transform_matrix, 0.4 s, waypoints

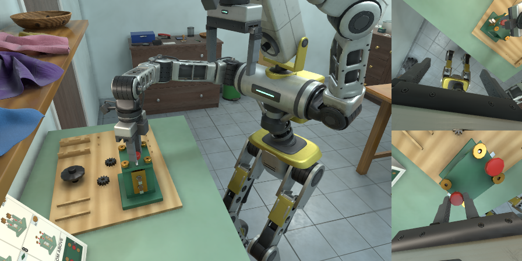R 550 -117 1012, 0 0 -100, -78 -62 0, 29. L 392 94 1305, 0 0 -100, 0 -100 0, 110. Base. Camera 830 507 1486, -54 -66 -51, -77 64 0
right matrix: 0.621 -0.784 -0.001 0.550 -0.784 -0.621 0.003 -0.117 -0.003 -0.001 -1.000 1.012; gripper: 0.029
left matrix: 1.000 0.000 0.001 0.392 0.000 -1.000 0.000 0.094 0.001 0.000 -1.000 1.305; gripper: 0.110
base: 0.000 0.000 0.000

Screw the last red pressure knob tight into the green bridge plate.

right matrix: -0.255 -0.967 0.000 0.550 -0.967 0.255 -0.002 -0.117 0.001 -0.001 -1.000 1.012; gripper: 0.001
